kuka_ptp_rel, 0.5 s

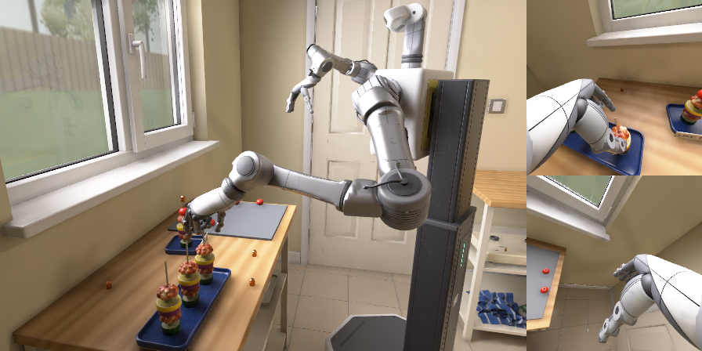R joints 91 50 -58 111 -111 96 -104, 559 -58 429, 0 0 -100, 100 0 0, 104, tips 9 -10 133, 25 112 135, 7 113 135, -11 113 131. L joints -42 44 34 123 34 -58 73, 300 696 166, 39 -16 -91, -38 -93 0, 40, tips 12 -10 134, 16 -86 136, 7 -47 73, -11 -46 65. Torso joints 788. Base. Camera -397 1192 536, 67 -70 -26, -73 -69 -1

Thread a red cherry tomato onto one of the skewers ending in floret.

R: PTP_REL {A1 0.05, A2 -0.03, A3 0.01, A4 -0.06, A5 0.03, A6 0.03, A7 -0.03}
L: PTP_REL {A1 2.32, A2 4.13, A3 -5.86, A4 7.35, A5 0.97, A6 -1.11, A7 -1.16}
L: GRIP(39.1)
L: SET_thumb({thumb_x 0.5, thumb_y -2.8, thumb_z 0.0})
L: SET_middle({middle_x 0.0, middle_y -0.4, middle_z 4.1})
L: SET_ring({ring_x 0.1, ring_y 2.0, ring_z 4.4})
